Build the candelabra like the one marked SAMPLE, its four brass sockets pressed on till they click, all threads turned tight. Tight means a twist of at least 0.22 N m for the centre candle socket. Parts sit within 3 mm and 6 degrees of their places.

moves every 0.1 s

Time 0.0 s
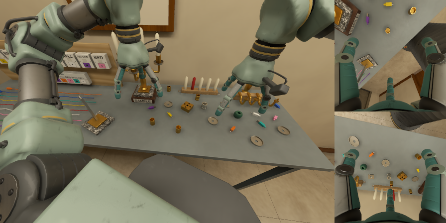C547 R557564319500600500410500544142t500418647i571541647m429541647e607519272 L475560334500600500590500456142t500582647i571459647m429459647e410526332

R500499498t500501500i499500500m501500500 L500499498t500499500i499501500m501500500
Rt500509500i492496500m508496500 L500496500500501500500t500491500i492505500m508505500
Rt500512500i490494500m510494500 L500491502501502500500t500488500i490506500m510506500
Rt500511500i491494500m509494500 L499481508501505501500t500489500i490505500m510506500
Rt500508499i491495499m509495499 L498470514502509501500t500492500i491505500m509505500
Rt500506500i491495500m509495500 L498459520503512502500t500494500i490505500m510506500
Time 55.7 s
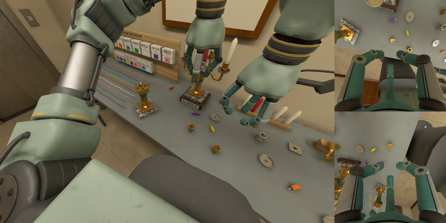C547 R549557300502600504418504443033t500475646i521512646m479513646e604509267 L525546334507599508599492513033t500525647i521488647m479488647e452512339

B500428478
B500428479
B499428478
B499429479
B500431479
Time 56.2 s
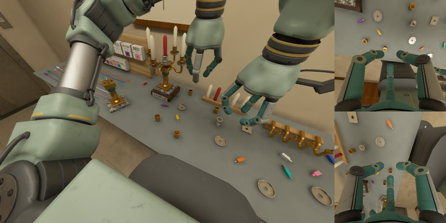C547 R549557300502600504418504443033t500475646i521512646m479513646e604509267 L525546334506599508599493513033t500525647i521488647m479488647e452512339

B500435481
B500439481
B500443483
B500448484
B500453486
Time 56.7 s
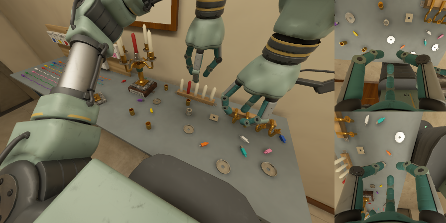C547 R549557300502600504418504443033t500475646i521512646m479513646e605509267 L525546334506599508599493513033t500525647i521488647m479488647e452512339

B500459488
B500466490
B500474492
B501482494
B501489497
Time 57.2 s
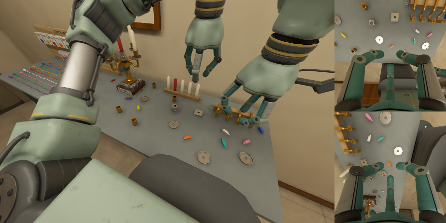C547 R548557300502600504418504443033t500475646i521512646m479513646e606509266 L524546334506599508599493513033t500525647i521488647m479488647e454512339

hold
hold
hold
hold
hold
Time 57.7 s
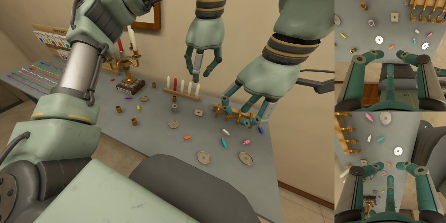C547 R549557300502600504418504443033t500475646i521512646m479513646e608509265 L525546334507599508599492513033t500525647i521488647m479488647e456512338

hold
hold
hold
hold
R502500500500497500500
R506503503500494499500
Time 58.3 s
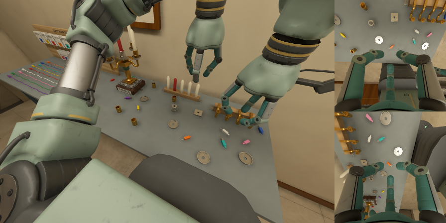C547 R549557300502600504418504443033t500475646i521512646m479513646e608509265 L525546334507599508599492513033t500525647i521488647m479488647e456512338

R512506507501488499500
R518510510501483498500
R522512513501478498500
R524513514501476498500
R525514515501475498500
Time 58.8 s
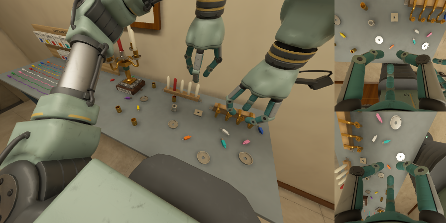C547 R556561304503600505433506426033t500475646i521512646m479513646e611511263 L525546334507599508599492513033t500525647i521488647m479488647e456512338

R526514516502474497500
R526514516502474497500
R526514516502474497500
R526514515501474497500
R526514516501474497500
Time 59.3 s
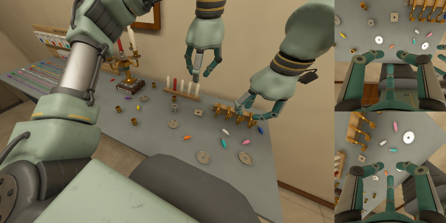C547 R566567311504600508463509407033t500475646i521512646m479513646e616515260 L525546334507599508599492513033t500525647i521488647m479488647e456512338

R526514516501474496500
R526515516501474496500
R526514516501474496500
R526514515501474496500
R526514515501475496500
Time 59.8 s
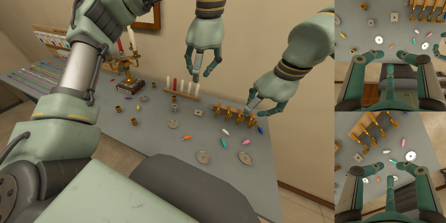C547 R577573318505599511499511401033t500475646i521512646m479513646e619518258 L525546334507599508599493513033t500525647i521488647m479488647e456512338

R526515515501475495500
R526515516501475495500
R525514516500474495500
R525514516500474495500
R525514516500474495500
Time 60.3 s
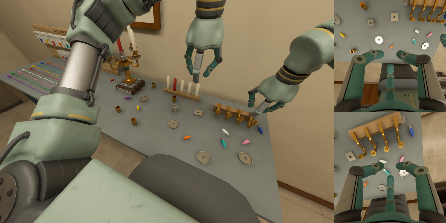C547 R587579325507599513534510406033t500475646i521512646m479513646e620521257 L525546334506599508599493513033t500525647i521488647m479488647e456512338

R526514516500474495500
R526514516501474495500
R526514516500474495500
R526514516500475495500
R526514516500475495500
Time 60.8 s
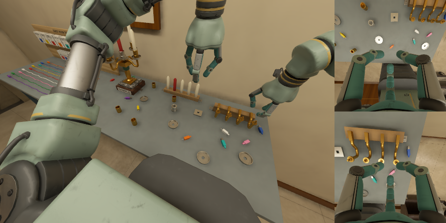C547 R598585332508598516565507424033t500475646i521512646m479513646e622524258 L525546334506599508599493513033t500525647i521488647m479488647e456512338

R525515515500475494500
R524514515500475494500
R523513514500477494500
R519510511500481496500
R513507508500486497500
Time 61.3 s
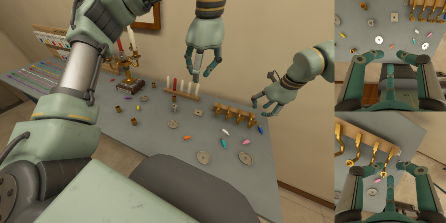C547 R608591338509598518586501449033t500475646i521512646m479513646e622528259 L525546334506599508599493513033t500525647i521488647m479488647e456512338

R507503504
R503501502501496499500
hold
hold
hold
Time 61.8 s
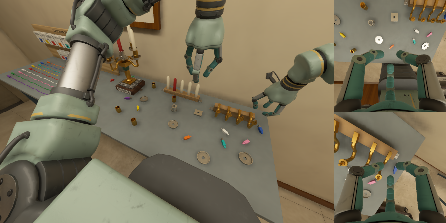C547 R610592339509598520589501455033t500475646i521512646m479513646e622529259 L525546334506599508599493513033t500525647i521488647m479488647e456512338

R499505499
R498514499500499499500
R498527500
R498537500
R499540500
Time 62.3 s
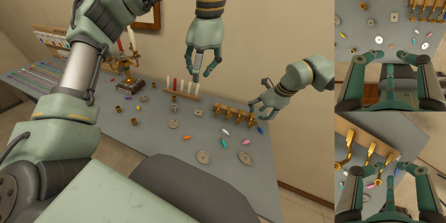C547 R610601340510598520590500456033t500475646i521512646m479513646e623533260 L525546334506599508599493513033t500525647i521488647m479488647e456512338

R499538499
R499528499
R499518499
hold
hold
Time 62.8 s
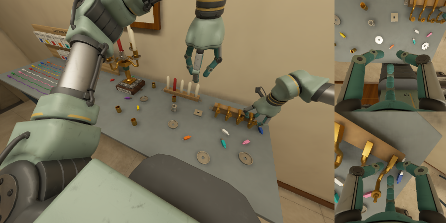C547 R609611340510598520590500456033t500475646i521512646m479513646e623539261 L525546334506599508599493513033t500525647i521488647m479488647e456512338

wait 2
Rt500503500i497498500m503498500
Rt500504500i496498500m504497500
hold
Rt500504500i495497500m504497500
Rt500504500m504498500
